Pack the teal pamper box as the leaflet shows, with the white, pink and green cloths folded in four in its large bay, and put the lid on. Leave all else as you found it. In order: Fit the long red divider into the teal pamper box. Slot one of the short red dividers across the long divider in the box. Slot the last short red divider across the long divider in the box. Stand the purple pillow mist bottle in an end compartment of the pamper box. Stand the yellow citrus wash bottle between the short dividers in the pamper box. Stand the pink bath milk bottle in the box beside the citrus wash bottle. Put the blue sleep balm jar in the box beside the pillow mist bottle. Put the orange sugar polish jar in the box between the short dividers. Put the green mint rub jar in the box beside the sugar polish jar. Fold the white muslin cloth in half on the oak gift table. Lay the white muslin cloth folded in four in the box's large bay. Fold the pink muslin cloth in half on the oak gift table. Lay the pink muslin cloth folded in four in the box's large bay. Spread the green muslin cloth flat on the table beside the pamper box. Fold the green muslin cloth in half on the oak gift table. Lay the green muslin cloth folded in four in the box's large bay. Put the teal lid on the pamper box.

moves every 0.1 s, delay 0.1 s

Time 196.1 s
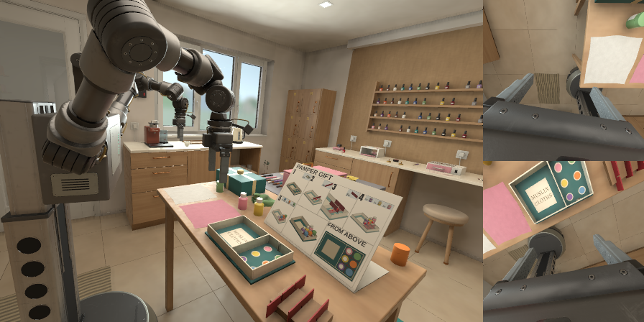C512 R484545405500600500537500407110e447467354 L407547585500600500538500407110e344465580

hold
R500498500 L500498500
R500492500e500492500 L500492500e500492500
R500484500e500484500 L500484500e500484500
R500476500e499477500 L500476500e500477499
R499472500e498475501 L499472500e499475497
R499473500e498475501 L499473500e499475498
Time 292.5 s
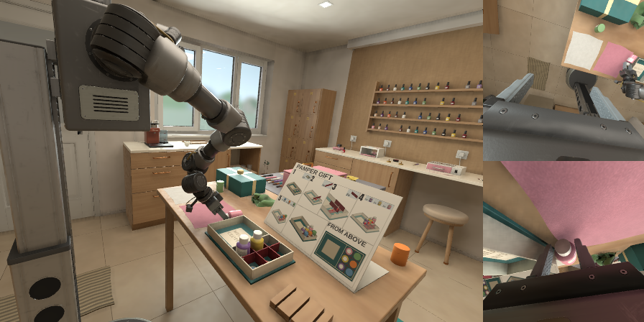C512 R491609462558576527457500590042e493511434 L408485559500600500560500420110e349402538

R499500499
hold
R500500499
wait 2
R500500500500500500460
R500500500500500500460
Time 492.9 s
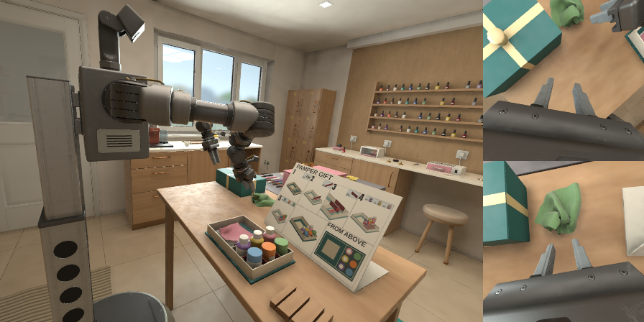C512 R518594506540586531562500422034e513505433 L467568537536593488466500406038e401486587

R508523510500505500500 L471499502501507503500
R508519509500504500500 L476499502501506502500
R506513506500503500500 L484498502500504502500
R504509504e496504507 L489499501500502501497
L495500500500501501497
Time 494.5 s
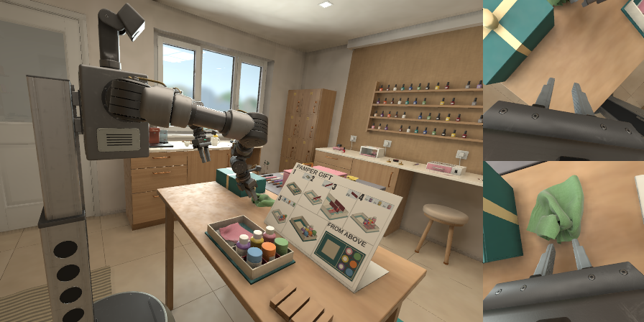C512 R523605511541586529557500418034e510512439 L456568538531594485457500410035e395484591

R505512504
R505511504
R505509504
R503507503
R501505502
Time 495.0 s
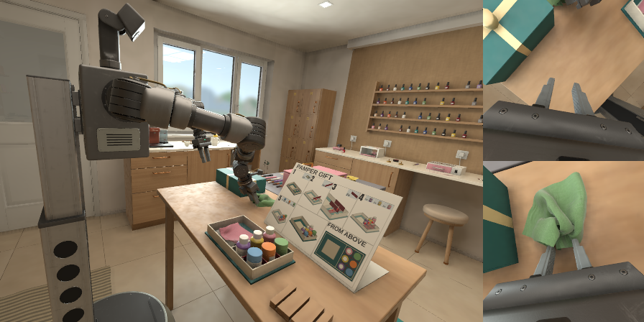C512 R525610513541586529557500418034e508516441 L456568538531594485457500410035e395484591

R501502500
hold
hold
hold
R500500500501501500493
R500500501
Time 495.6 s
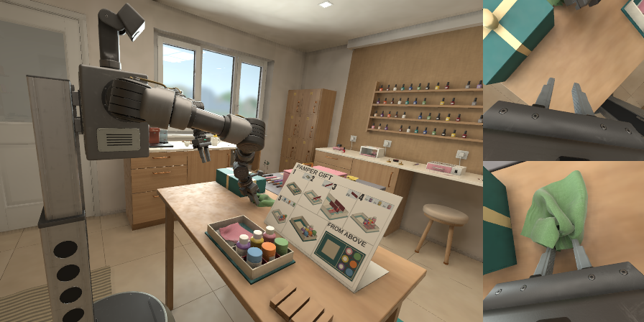C512 R525611513541586529557500418034e508517441 L456568538531594485457500410035e395484591

R499500501500500500500
hold
hold
hold
R500499500500500500493
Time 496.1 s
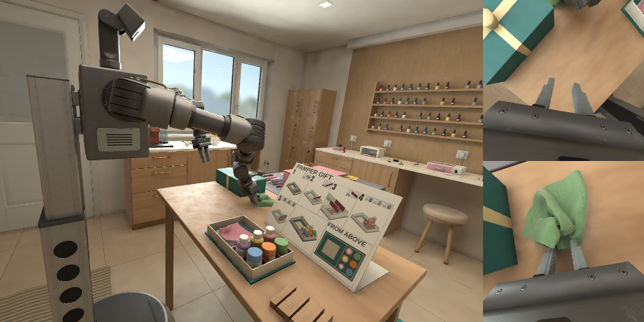C512 R525611513541586529557500418027e508517441 L456568538531594485457500410035e395484591

hold
R499500501
hold
R499500501500500500493
hold
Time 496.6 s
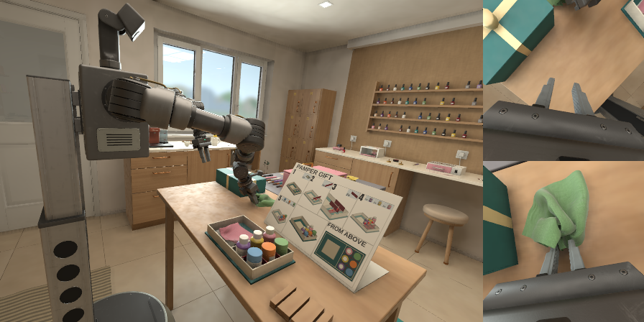C512 R525611513541586529557500418014e508517441 L456568538531594485457500410035e395484591

hold
hold
R500500500500500500495
hold
hold
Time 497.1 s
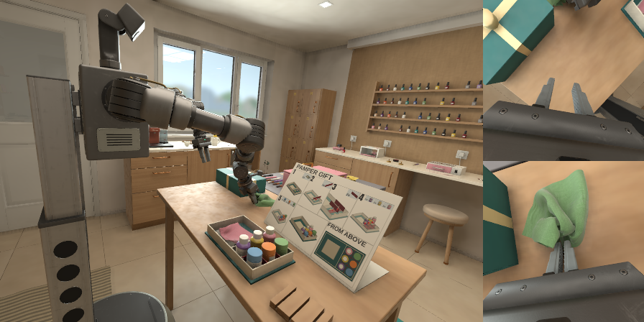C512 R525611513541586529557500418005e508517441 L456568538531594485457500410035e395484591

hold
R499500500500500500495
hold
hold
R500500500
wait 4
R499497499
R497494498
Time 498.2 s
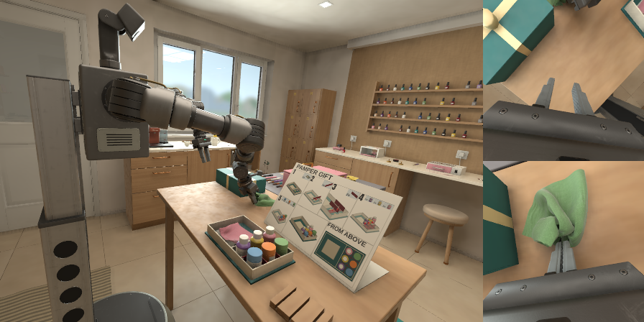C512 R525611513541586529557500418002e508517441 L456568538531594485457500410035e395484591

R495490496e503491498
R492486494e504488497
R489480492e505486495
R487476491e506485493
R485473490500497500500e507481491
